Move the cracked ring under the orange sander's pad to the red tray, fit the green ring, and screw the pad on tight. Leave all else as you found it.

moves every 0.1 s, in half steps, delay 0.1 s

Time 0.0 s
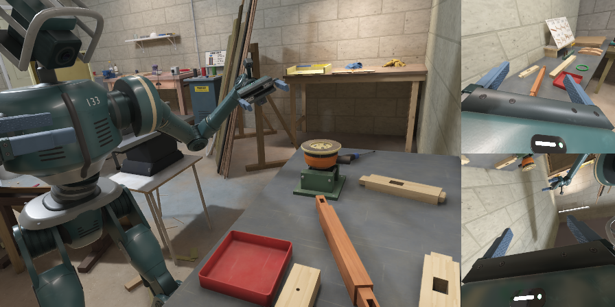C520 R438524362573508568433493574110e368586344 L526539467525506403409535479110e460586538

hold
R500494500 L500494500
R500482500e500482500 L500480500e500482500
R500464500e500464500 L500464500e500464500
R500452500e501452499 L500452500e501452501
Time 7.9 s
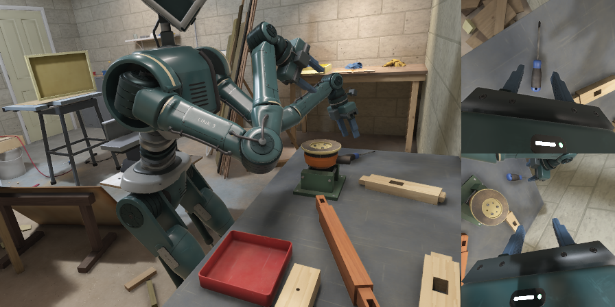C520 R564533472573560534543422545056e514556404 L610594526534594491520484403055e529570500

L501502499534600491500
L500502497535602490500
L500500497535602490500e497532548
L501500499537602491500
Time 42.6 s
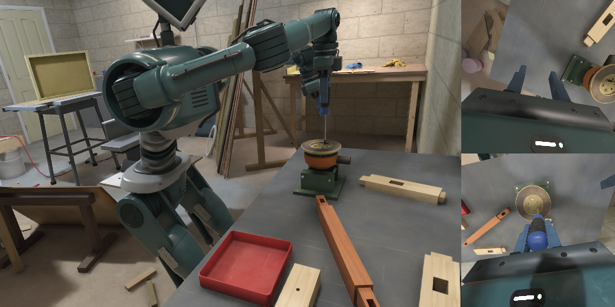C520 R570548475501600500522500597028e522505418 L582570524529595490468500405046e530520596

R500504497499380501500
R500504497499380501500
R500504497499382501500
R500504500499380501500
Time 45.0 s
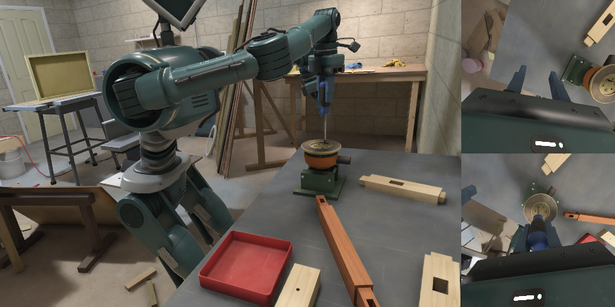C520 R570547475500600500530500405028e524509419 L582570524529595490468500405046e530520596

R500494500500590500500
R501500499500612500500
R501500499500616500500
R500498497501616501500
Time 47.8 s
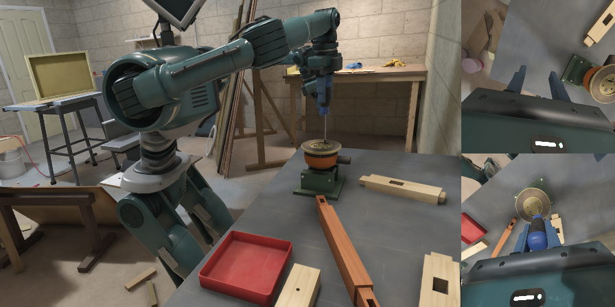C520 R570548475501600500555499583028e522503418 L582570524529595490468500405046e530520596

R499504499499380501500
R499504499499380501500
R499504499500380500500
R500504497499380501500
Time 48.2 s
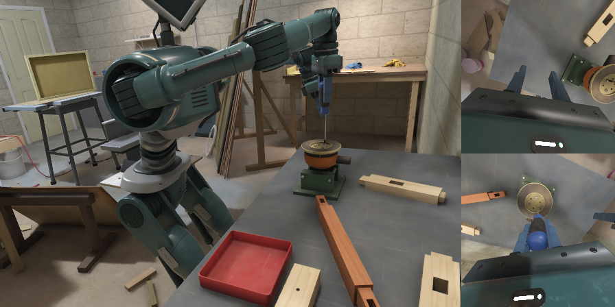C520 R570548475501600500474500597028e522505417 L582570524529595490468500405046e530520596

R501504499499380501500
R501502499499382501500
R500502500500380500500
R500502500500380500500
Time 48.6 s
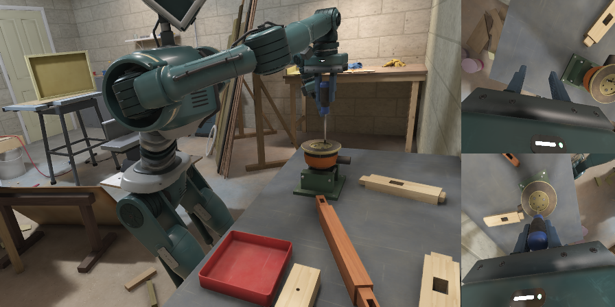C520 R570548475500600500411500545028e523506418 L582570524529595490468500405046e530520596

R500502500500382500500
R500502500499382501500
R499502501499384501500
R499502501500384500500
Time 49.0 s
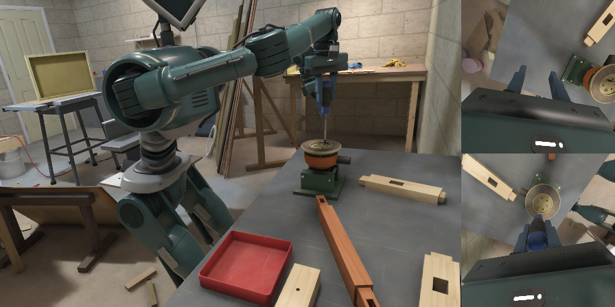C520 R570548475500600500404500473028e523507418 L582570524529595490468500405046e530520596

R499502501500384500500
R499502501499382501500
R499502504499384501500
R497502503499384501500
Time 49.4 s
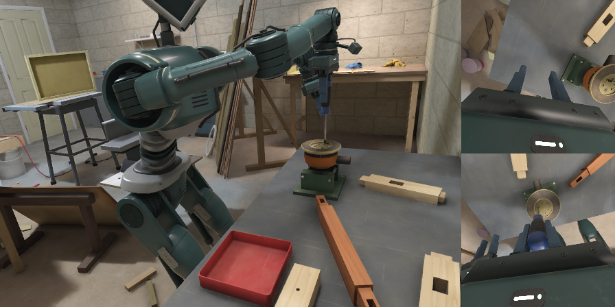C520 R570547475501600500455500411028e523508418 L582570524529595490468500405046e530520596

R499502501500390500500
R499502501501428501500
hold
hold
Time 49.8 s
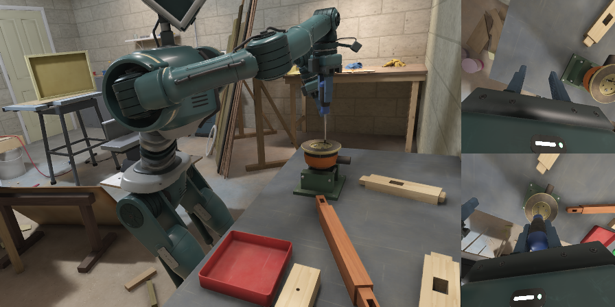C520 R570547475501600500516500401028e523509419 L582570524529595490468500405046e530520596

R499502501501500501500
hold
R500496500
R500488500501508501500
R500488500501546501500
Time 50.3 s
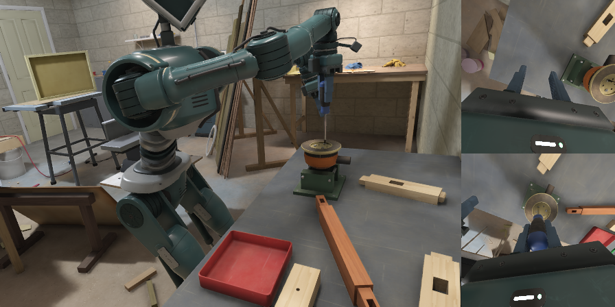C520 R570547475500600500515500401028e523508419 L582570524529595490468500405046e530520596

R500494500501590501500
R501500499500612500500
R503500497500616500500
R500498497500616500500
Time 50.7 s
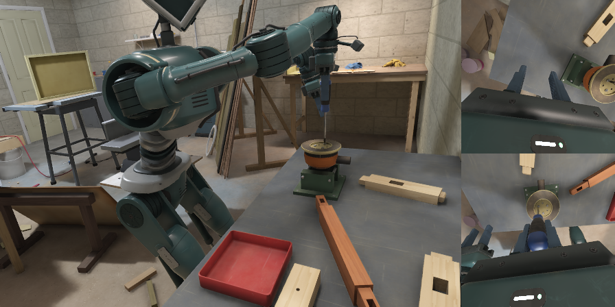C520 R570546475500600500456500410028e523508419 L582570524529595490468500405046e530520596

R500498497501618501500
R499500499501616501500
R499500499500616500500
R499500499500616500500
